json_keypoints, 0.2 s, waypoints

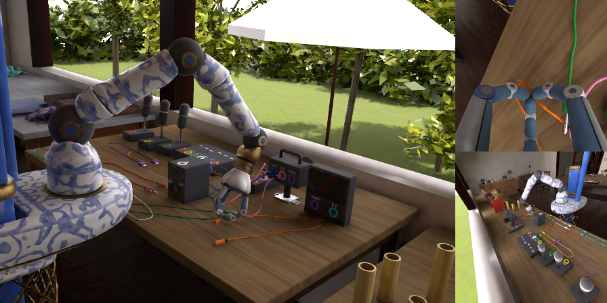R 383 -229 799, -54 -5 -84, 84 7 -54, 6, tips 0 -12 131, 9 4 132, -10 4 132. Base. Camera -429 -1058 1376, 67 68 -31, 72 -69 5
{"arm": {"points": [447.7, -223.0, 899.9, 372.0, -229.5, 806.2, 393.4, -227.8, 792.2], "thumb": [0.0, -12.1, 130.5], "index": [9.2, 3.8, 131.8], "middle": [-9.6, 4.1, 131.8]}, "base": [0.0, 0.0, 0.000]}

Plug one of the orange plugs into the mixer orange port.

{"arm": {"points": [448.1, -223.2, 903.7, 374.6, -229.4, 808.6, 391.3, -228.1, 797.7], "thumb": [0.0, -8.7, 129.0], "index": [0.7, 0.3, 125.8], "middle": [-1.1, 0.6, 126.3]}, "base": [0.2, 0.0, 0.000]}
